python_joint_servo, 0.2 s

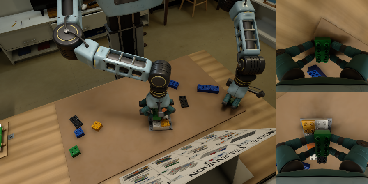R joints 69 22 -89 75 -108 80 -16, 509 -91 61, -1 -3 -100, -34 -94 3, 24, tips 19 -20 107, 19 21 109, -19 20 108, -19 -20 108. L joints 70 30 -97 55 -95 65 -35, 563 255 8, 0 0 -100, 49 -87 0, 39, tips 19 28 112, 19 -27 112, -19 -28 112, -19 27 112. Torso joints 739. Base. Camera 879 -294 682, -62 22 -75, 39 92 -5
right.servo_j([1.198, 0.379, -1.553, 1.303, -1.885, 1.391, -0.273])
right.gripper.move(0.024)
right.move_thumb(0.019, -0.020, 0.107)
right.move_index(0.019, 0.021, 0.109)
right.move_middle(-0.019, 0.020, 0.108)
right.move_ring(-0.019, -0.020, 0.108)
left.servo_j([1.215, 0.532, -1.701, 0.952, -1.651, 1.142, -0.605])
left.gripper.move(0.039)
left.move_thumb(0.019, 0.028, 0.112)
left.move_index(0.019, -0.027, 0.112)
left.move_middle(-0.019, -0.028, 0.112)
left.move_ring(-0.019, 0.027, 0.112)
torso.move(0.739)
base.move(0.000, 0.000, 0.000)

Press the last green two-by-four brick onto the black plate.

right.servo_j([1.178, 0.362, -1.563, 1.260, -1.892, 1.367, -0.291])
right.gripper.move(0.010)
right.move_thumb(0.019, -0.005, 0.097)
right.move_index(0.019, -0.003, 0.089)
right.move_middle(-0.019, -0.002, 0.090)
right.move_ring(-0.019, 0.002, 0.091)
left.servo_j([1.214, 0.523, -1.699, 0.934, -1.645, 1.144, -0.625])
left.move_index(0.019, -0.028, 0.112)
left.move_ring(-0.019, 0.028, 0.112)
